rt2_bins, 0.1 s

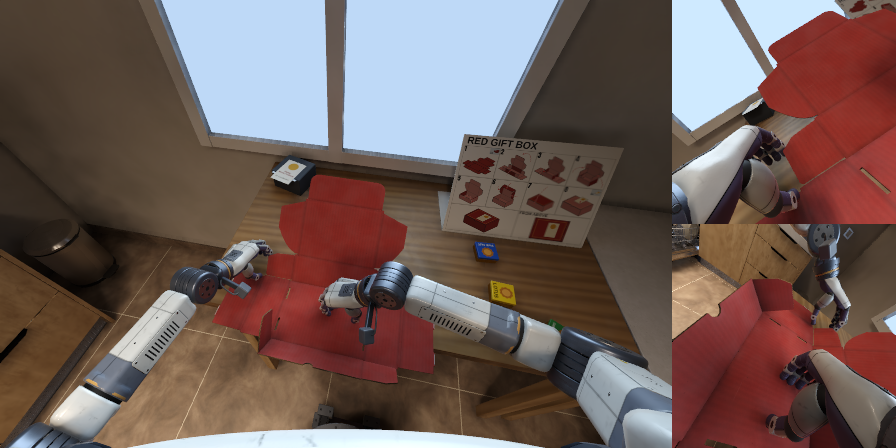R 404 -13 19, -1 -4 -100, 36 93 -4, 52, tips 15 13 125, 21 80 125, 4 80 125, -12 80 122, -27 83 109. L 546 207 28, 26 -26 -93, -90 29 -33, 48, tips 13 -16 124, 21 -79 126, 4 -80 125, -12 -80 122, -27 -82 109. Base. Head 0 50. Camera 125 0 709, 64 0 -76, 0 -100 0

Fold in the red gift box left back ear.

0 128 128 128 128 128 128 120 128 128 128 128 128 128 128 128 128 128 128 128 128 128 128 120 127 136 128 128 128 120 128 128 128 128 128 128 128 128 128 128 128 128 128 128 128 128 128 128 128 128
